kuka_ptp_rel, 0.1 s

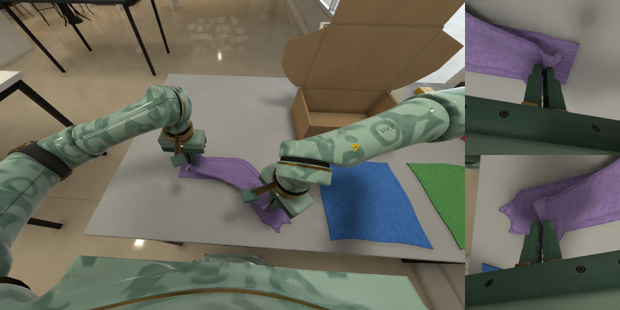R joints 102 30 -106 140 -131 95 -43, 308 -100 58, 1 0 -100, 82 57 1, 5. L joints 68 37 -64 120 118 -134 122, 427 146 57, 0 -1 -100, 2 100 -1, 4. Torso joints 251. Base. Head 3 56. Camera 174 4 473, 56 3 -83, 5 -100 0

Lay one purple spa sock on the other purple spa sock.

R: PTP_REL {A1 -1.03, A2 -0.36, A3 -0.99, A4 -0.29, A5 -1.46, A6 -0.44, A7 0.60}
R: GRIP(6.6)
L: PTP_REL {A1 -1.64, A2 -0.02, A3 0.30, A4 -0.05, A5 -1.75, A6 0.42, A7 -0.85}
L: GRIP(5.7)
SET_torso({t1 1.0})
